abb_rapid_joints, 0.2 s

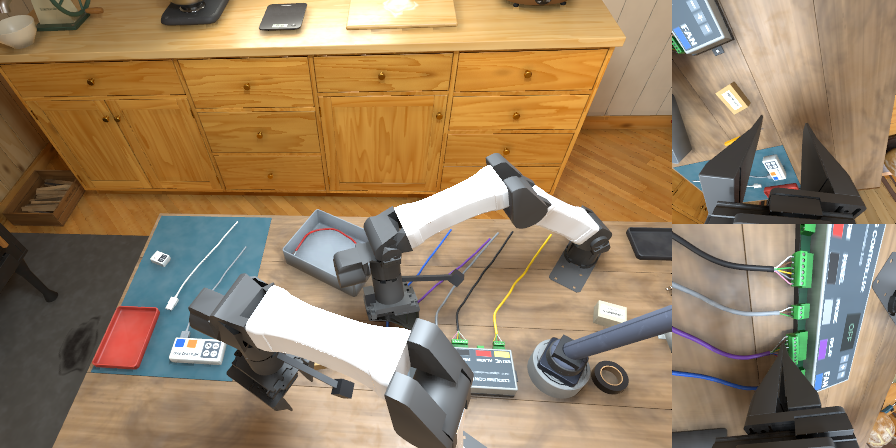R joints 54 51 55 74 66 7, 258 92 34, -33 24 -91, -66 64 40, 0. L joints -12 8 89 82 88 -8, 322 358 149, 2 -3 -100, -7 100 -3, 53. Camera 65 488 880, 45 -47 -76, -78 -63 -8
T_ROB_R: MoveAbsJ [53.5,50.9,55.1,74.1,66.0,7.1], vmax, fine, tool0;
T_ROB_R: g_MoveTo 0.0;
T_ROB_L: MoveAbsJ [-12.3,8.3,89.1,81.9,88.0,-8.1], vmax, fine, tool0;
T_ROB_L: g_MoveTo 53.0;

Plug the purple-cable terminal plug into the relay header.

T_ROB_R: MoveAbsJ [54.2,50.9,55.3,73.8,67.7,7.1], vmax, fine, tool0;
T_ROB_R: g_MoveTo 0.2;
